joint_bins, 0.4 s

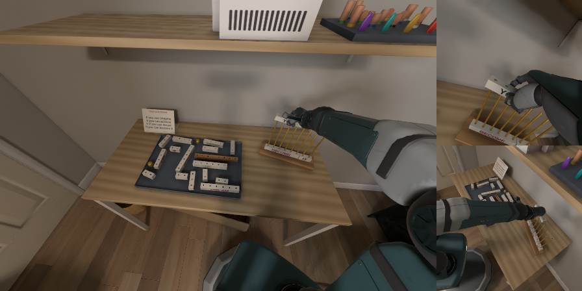R joints -23 11 107 11 22, 602 256 1000, 17 31 -93, 98 8 21, 0, tips 18 61 113, 22 94 125, 5 29 83. Torso joints 487. Base. Head 35 49. Camera 4 219 1437, 54 38 -75, 58 -81 0

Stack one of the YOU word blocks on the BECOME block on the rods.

128 130 130 124 128 0 128 128 128 128 128 128 128 128 128 128 128 128 128 128 128
